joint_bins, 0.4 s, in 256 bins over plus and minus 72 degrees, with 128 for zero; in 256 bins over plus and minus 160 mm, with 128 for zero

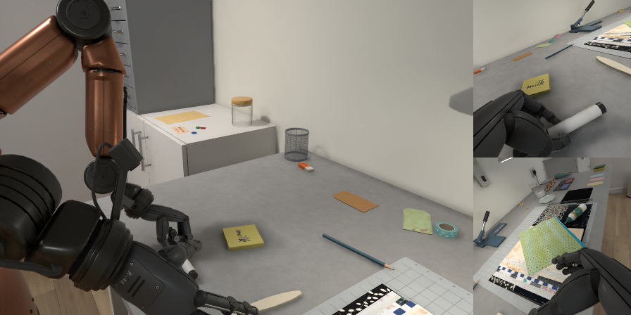R joints -27 27 -20 126 9 -21 70, 536 -59 192, 48 73 -48, 66 -66 -36, 81, tips 13 -10 103, 18 89 104, 3 90 105, -11 90 102. L joints 27 37 5 143 -1 -50 14, 418 218 18, 30 -42 -86, -82 -58 0, 7, tips 13 -23 104, 13 -49 105, 6 -37 55, -9 -35 49. Torso joints 23. Camera 583 -371 454, -8 93 -36, 100 8 -1

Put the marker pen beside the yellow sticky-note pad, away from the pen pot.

128 128 128 128 128 128 128 255 128 128 128 128 128 128 128 128 128 128 128 128 128 131 128 127 127 126 128 0 128 128 128 128 128 128 128 128 128 128 128 128 128
